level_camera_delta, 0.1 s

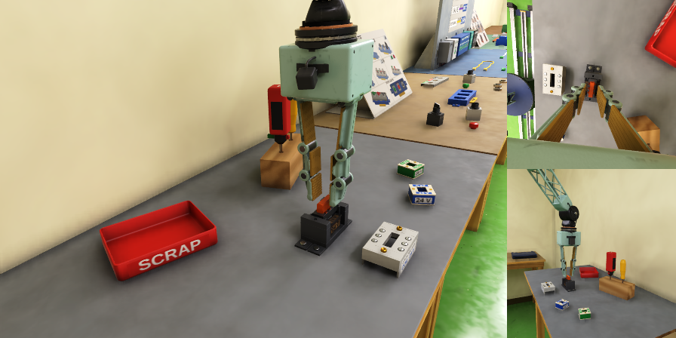R 107 298 567, 2 100 -1, -78 2 62, 30. Base. Camera 393, -3 41 91, 100 6 0

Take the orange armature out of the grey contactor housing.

R501513500501500502500 B500500500
